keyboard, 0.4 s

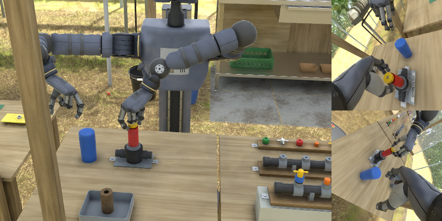R -354 728 1292, -11 95 -28, 99 9 -11, 79, tips 15 -1 124, 23 94 125, 6 94 125, -10 40 66, -21 39 60. L -114 768 1286, 1 100 0, 85 0 52, 37, tips 16 -21 124, 24 -73 125, 6 -73 125, -10 -40 66, -22 -39 60. Base. Camera 930, 0 49 87, 100 0 0

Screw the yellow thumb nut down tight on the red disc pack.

R> x1 L> q37
